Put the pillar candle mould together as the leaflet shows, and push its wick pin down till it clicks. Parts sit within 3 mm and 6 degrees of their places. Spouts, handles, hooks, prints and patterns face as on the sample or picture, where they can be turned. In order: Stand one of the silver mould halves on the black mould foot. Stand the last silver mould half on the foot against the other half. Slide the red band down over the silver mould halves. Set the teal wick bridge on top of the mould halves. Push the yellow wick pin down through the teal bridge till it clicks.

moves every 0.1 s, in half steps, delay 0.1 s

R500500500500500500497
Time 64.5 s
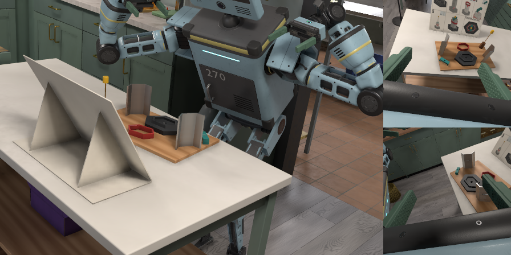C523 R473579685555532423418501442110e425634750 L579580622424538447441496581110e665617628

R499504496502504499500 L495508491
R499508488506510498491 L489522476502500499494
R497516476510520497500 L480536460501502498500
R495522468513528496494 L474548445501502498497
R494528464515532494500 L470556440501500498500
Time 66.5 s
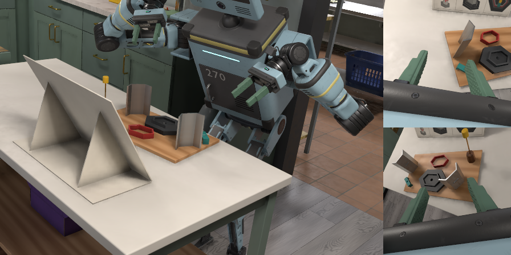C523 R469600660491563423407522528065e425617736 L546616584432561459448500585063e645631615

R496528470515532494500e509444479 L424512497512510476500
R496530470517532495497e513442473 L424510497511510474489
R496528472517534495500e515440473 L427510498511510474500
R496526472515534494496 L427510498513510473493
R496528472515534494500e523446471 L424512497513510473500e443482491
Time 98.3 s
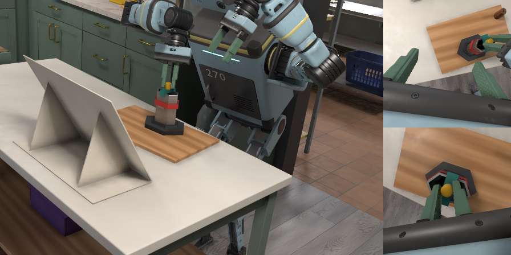C523 R494622614496593463401500512027e456585699 L527587591454587480461500592091e610591605

hold
R500490500
R500472500
R498450507500500500513
R493428519
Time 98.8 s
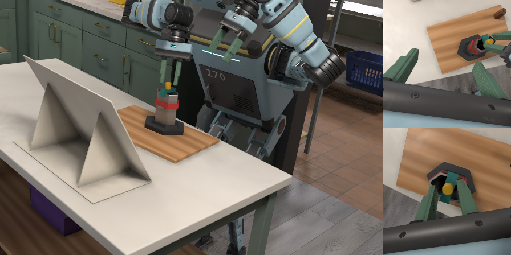C523 R494618614496593463401500512032e457584699 L527587591454587480461500592091e610591605

R487420535500502500524
R482424555
R477436571500500500515
R474444576
R478456569502500499509
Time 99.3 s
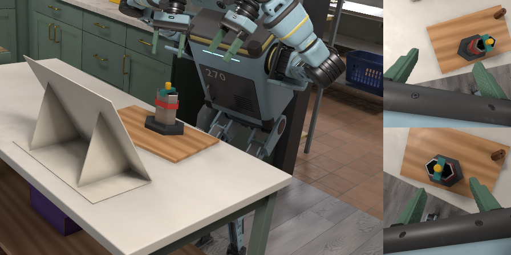C523 R489598628496592462401500513072e453574707 L527587591454587480461500592091e610591605

R485468550
R492482529
R495492512
hold
hold
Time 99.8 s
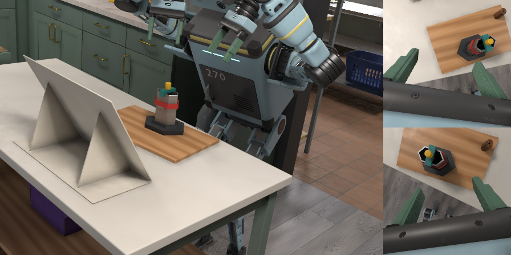C523 R486592638496593463401500513080e447571716 L527587591454587480461500592091e610591605

hold
hold
hold
hold
hold
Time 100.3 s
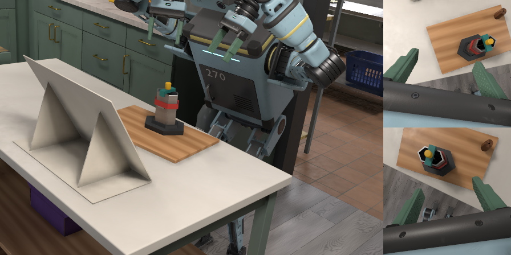C523 R486592638496593463401500513080e447571716 L527587591454587480461500592091e610591605

hold
hold
hold
hold
hold
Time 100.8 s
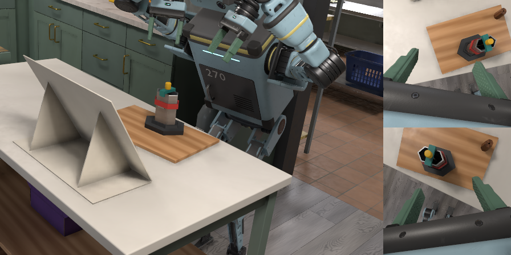C523 R486592638496593463401500513080e447571716 L527587591454587480461500592091e610591605

done
